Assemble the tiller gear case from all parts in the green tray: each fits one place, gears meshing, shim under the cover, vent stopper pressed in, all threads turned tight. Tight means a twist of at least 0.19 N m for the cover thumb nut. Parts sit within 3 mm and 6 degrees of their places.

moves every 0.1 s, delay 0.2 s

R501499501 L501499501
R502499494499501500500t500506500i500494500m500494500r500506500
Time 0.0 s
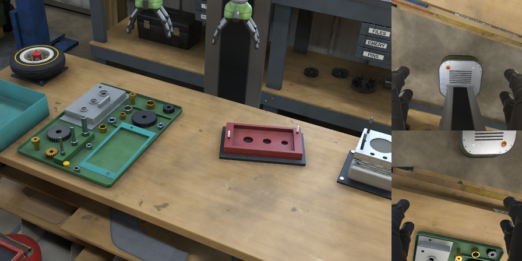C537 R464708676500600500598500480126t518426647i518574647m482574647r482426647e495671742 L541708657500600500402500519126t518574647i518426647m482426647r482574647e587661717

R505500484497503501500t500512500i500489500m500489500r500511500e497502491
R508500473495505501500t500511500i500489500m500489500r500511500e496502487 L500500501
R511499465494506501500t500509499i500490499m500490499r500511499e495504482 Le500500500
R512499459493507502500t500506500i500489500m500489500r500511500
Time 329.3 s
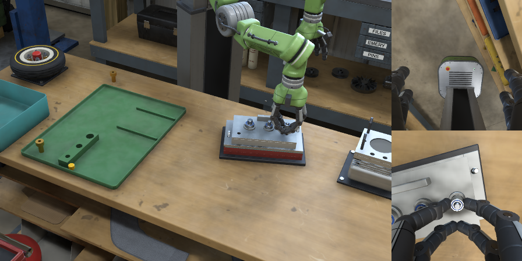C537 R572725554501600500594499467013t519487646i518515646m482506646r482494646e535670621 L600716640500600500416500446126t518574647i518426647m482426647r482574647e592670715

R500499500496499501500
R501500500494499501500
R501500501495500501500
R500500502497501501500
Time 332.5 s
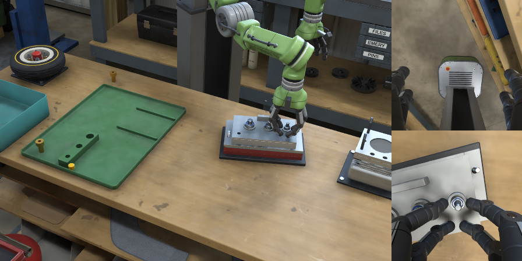C537 R572727554501600500595499468023t519481646i518520646m482511646r482489646e535671622 L600716640500600500416500446126t518574647i518426647m482426647r482574647e592670715

Ri500496500
Ri500496500r500499500
hold
hold
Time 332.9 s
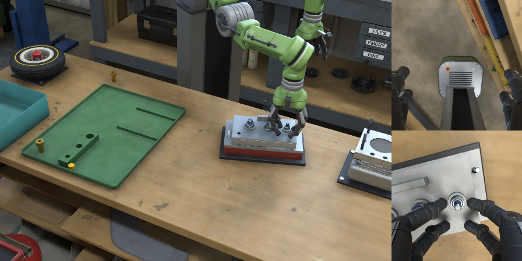C537 R572727554501600499595499468025t519480647i518522647m482519647r482482647e535671622 L600716640500600500416500446126t518574647i518426647m482426647r482574647e592670715

R500493502
R500486502
R500480501
R499479501
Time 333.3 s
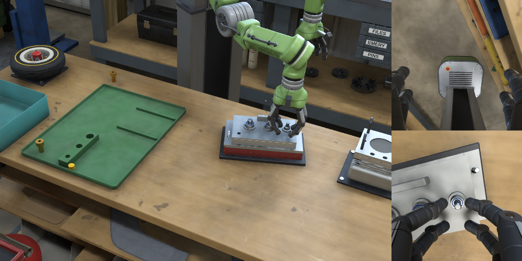C537 R572726554501600499595499468023t519480647i518519647m482519647r482481647e535671622 L600716640500600500416500446126t518574647i518426647m482426647r482574647e592670715

R499485501
hold
R500499501
R500499501
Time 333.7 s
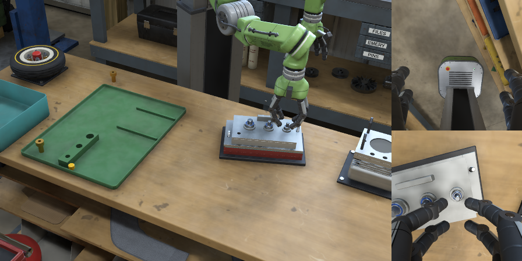C537 R572719554501600499595499468023t519480647i518519647m482519647r482481647e535669621 L600716640500600500416500446126t518574647i518426647m482426647r482574647e592670715

hold
hold
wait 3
B496502500
B485507501
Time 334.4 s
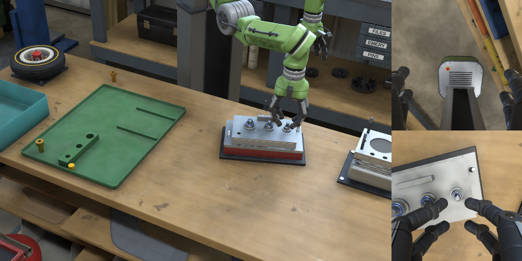C537 R572719554501600499595499468023t519480647i518519647m482519647r482481647e535669621 L600716640500600500416500446126t518574647i518426647m482426647r482574647e592670715

B472513501
R499495506 B465517501
B468516501
B480510501
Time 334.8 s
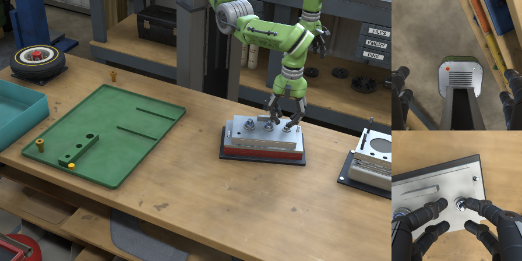C537 R571720560501600500595500468023t519480647i518519647m482519647r482481647e534669627 L599716647500600501416500446126t518574647i518426647m482426647r482574647e591670722

hold
hold
hold
hold
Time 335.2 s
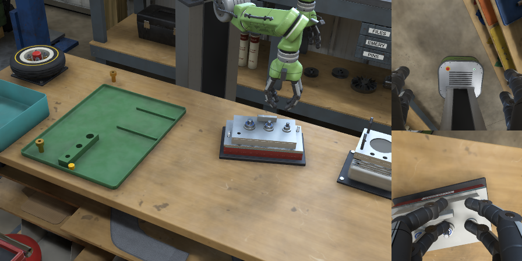C537 R571717573501600498595499468023t519480647i518519647m482519647r482481647e534669637 L598715659500600499416499446126t518574647i518426647m482426647r482574647e590670732

hold
hold
hold
hold
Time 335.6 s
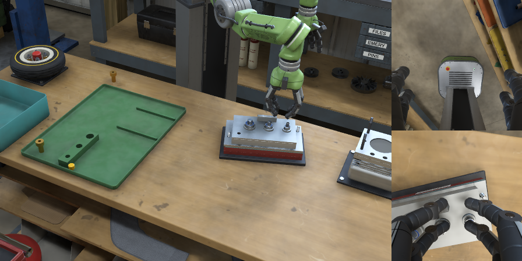C537 R571719568501600500595499468023t519480647i518519647m482519647r482481647e534669637 L599716655500600501416500446126t518574647i518426647m482426647r482574647e590670731

hold
hold
R488500505t500497500i500503500m500503500r500497500
R476498514m500504500
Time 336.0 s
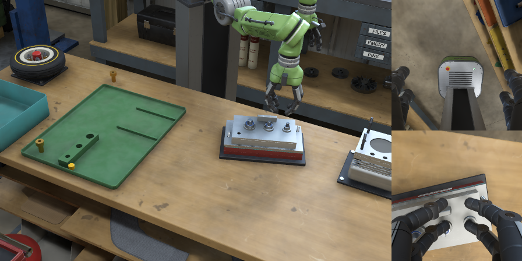C537 R571719570501600499595499468023t519480647i518519647m482519647r482481647e534669637 L599716656500600500416500446126t518574647i518426647m482426647r482574647e590670731

R465498521r500497500
R458498524
R453499526
R450500526
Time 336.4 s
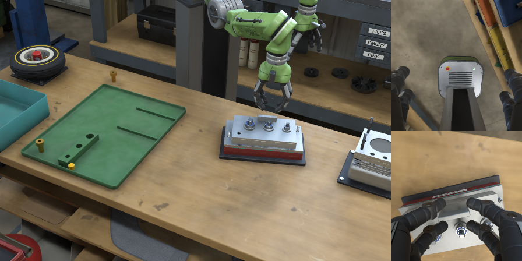C537 R561719575501600499595499468028t519478647i518522647m482522647r482478647e529673642 L598716656500600500416500446126t518574647i518426647m482426647r482574647e590670731

R449501526 L500500500
R448501524
R447500514
R444499503
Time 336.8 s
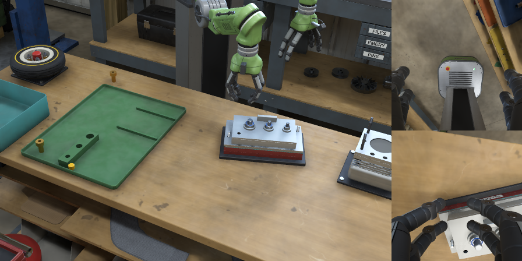C537 R541719587502600499595498468029t519477647i518522647m482523647r482478647e517680655 L598716656500600500416500446126t518574647i518426647m482426647r482574647e590670731

R442500496
R442501493
R442500494
R442499498
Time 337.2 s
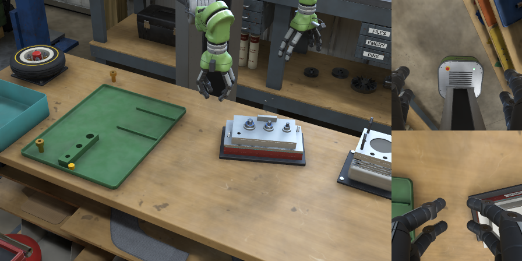C537 R518719588502600499595498468029t519477647i518522647m482523647r482478647e510681661 L598716656500600500416500446126t518574647i518426647m482426647r482574647e590670731

R443499503
R443499506
R444499509
R444499512
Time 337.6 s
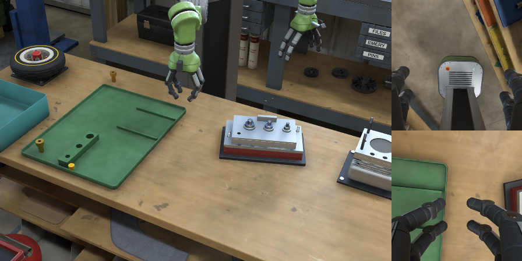C537 R494719588502600499595498468029t519477647i518522647m482523647r482478647e503679661 L598716656500600500416500446126t518574647i518426647m482426647r482574647e590670731

R445499515501500502500
R446499518
R449499525
R452499532
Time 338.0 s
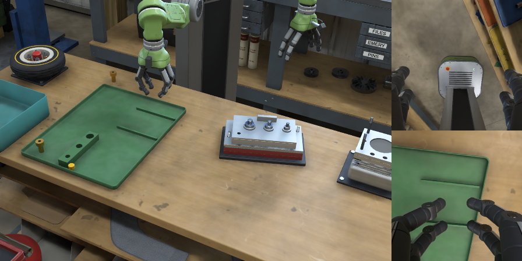C537 R471718594501600500595499469029t519477647i518522647m482523647r482478647e497678663 L598716656500600500416500446126t518574647i518426647m482426647r482574647e590670731

R456498537
R459499541
R462499544
R465499545
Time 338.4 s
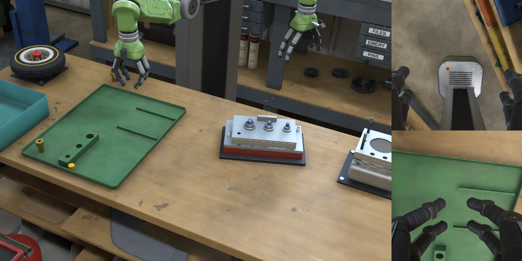C537 R451718607501600500595499468029t519477647i518522647m482523647r482478647e493678668 L598716656500600500416500446126t518574647i518426647m482426647r482574647e590670731

R469499548
R472500550
R477504552
R481510551
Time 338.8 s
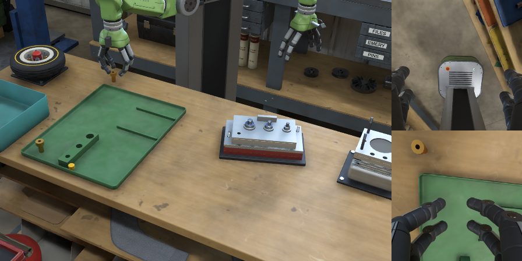C537 R438718627501600499595499468029t519477647i518522647m482523647r482478647e493677675 L598716656500600500416500446126t518574647i518426647m482426647r482574647e590670731

R488517540501501501500
R493523527
R498522515
R499516507
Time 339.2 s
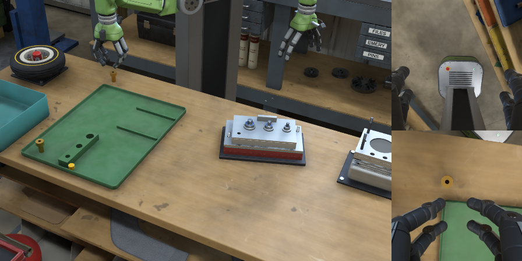C537 R432724645500600499595499468029t519477647i518522647m482523647r482478647e496679682 L598716656500600500416500446126t518574647i518426647m482426647r482574647e590670731

R500508502
hold
hold
hold
